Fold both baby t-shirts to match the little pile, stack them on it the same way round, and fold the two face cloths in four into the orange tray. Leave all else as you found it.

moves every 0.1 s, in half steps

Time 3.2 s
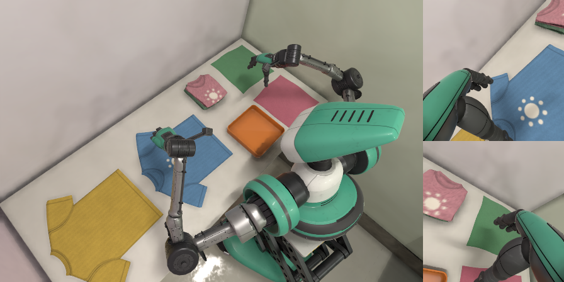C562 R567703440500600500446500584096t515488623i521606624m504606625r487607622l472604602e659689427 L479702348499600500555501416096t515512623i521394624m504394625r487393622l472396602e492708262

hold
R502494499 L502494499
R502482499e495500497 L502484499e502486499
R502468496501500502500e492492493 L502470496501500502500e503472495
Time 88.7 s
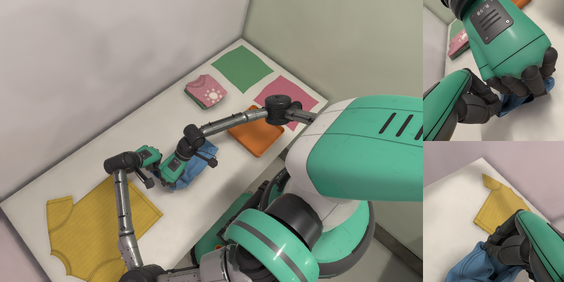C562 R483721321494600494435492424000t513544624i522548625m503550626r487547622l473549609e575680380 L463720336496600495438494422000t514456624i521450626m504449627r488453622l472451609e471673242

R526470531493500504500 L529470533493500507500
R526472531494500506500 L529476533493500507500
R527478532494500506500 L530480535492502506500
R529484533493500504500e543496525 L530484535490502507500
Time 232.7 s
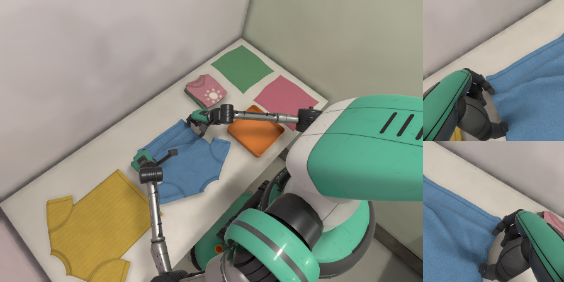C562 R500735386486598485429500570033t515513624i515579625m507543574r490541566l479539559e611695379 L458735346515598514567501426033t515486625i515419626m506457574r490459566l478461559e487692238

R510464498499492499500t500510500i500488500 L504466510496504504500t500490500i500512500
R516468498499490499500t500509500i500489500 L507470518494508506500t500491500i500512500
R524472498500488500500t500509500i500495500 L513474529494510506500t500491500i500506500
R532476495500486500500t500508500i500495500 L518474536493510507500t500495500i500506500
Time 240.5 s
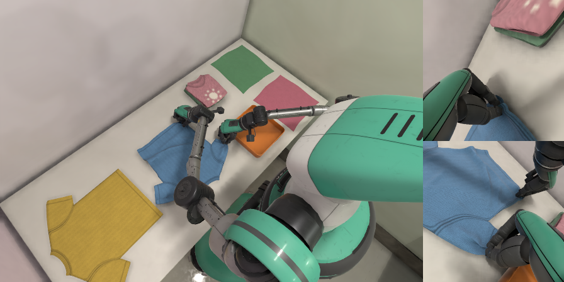C562 R534743376496598483403501525000t514539625i517551626m507544570r490540562l479540555e643680385 L487743400476596487546499411000t515461626i517447626m506456573r490459565l479460559e500684300

Ri504478490m500500497r500500497 Lt502476490i504524490m500500497r500500497
Rm500500497r500500497l500500498 Lt502476490m500500497r500500497
Rm500500497l500500498 Lm500500497r500500497l501499498
Rm500500497r499501497l500500498 Lm500500497l501499498
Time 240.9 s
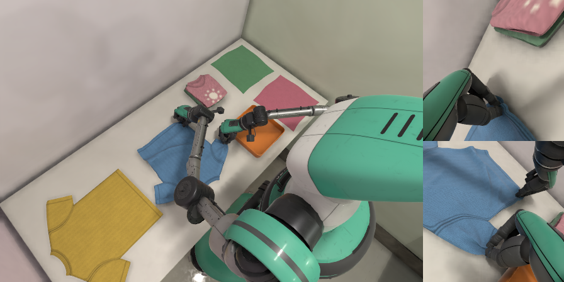C562 R534743376496598483403501526000t514539625i517551626m507544566r491540558l479540553e643680385 L487743400476596487546499411000t515462626i517448626m506456569r490460561l479460555e500684300

Rm500500497l500501498 Lm500500497r500500497l501499498
Rm500501498 Lm500500497l500500498
Rm500501498r500501499l500501499 Lm500500497r500499497l500500498
Rr500502499 Lm500500497l500500498
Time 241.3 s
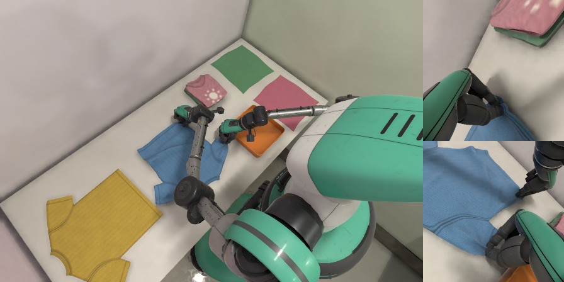C562 R534743376496598483403501526000t515539625i517551625m507545563r490541557l479541551e643680385 L487743400476596487546499411000t515462625i517448626m506456566r490459558l479459553e500684300

Lm500500497r500499498
Lm500499498l500499498
Lr499499498
Lm500499499
Lr499499499
Lr500499500
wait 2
R499500499 L497504497
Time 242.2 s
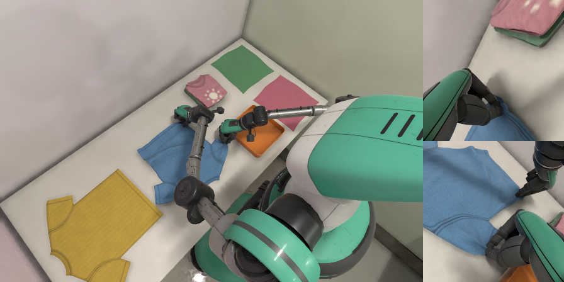C562 R534743376496598483403501526000t515539625i517551625m507545563r490543556l478541551e643680385 L487743400476596487546499411000t515462625i517448626m506455562r490457556l478458551e500684300

R497492497501500499500 L497500497500500497500
R496484496 L497498497501500496500
R494476494503500500500 L497494497503498494500
R493470493503498500500 L499488499504498493500
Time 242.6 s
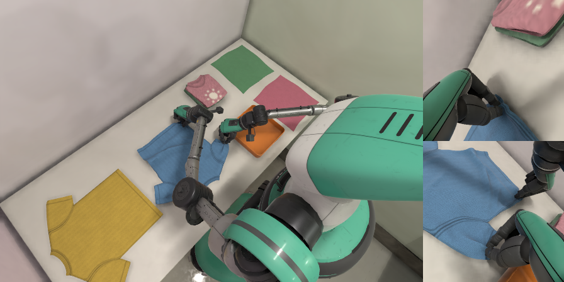C562 R533741376497599484403501526000t514539625i517551625m507545563r490543556l478541551e643680385 L486743399479597488546499411000t515462626i517448626m506455562r490457556l478458551e499684299

R491468492503498500500 L499486499504500493500
R493470493503500500500 L499488499504500493500
R493474493 L499490499503500494500
R494478494501500499500 L499490499503500494500
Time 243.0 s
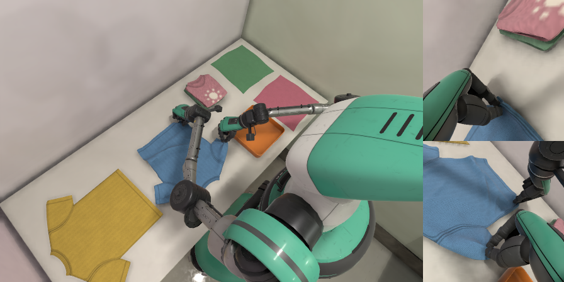C562 R532735374496599486403500525000t514539625i517551625m507545563r490543556l478541551e642680386 L486740399483598490547499412000t515462626i517448626m506455562r490457556l478458551e497684297

R496484496 L500492500
R499492499 L500496500501500499500
hold
hold
hold
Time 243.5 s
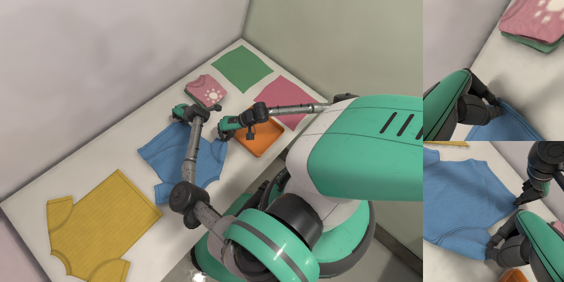C562 R532733374497599486403501525000t514539625i517551625m507545563r490543556l478541551e641680386 L486739399485598491546500411000t515462626i517448626m506455562r490457556l478458551e497684297

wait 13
R496492496503500500500 L499496499503500497500
R493484493506500497500 L497494497506500494500
R487476488507500493500 L494490494507500493500
R483472483506500491500 L493488493508500491500
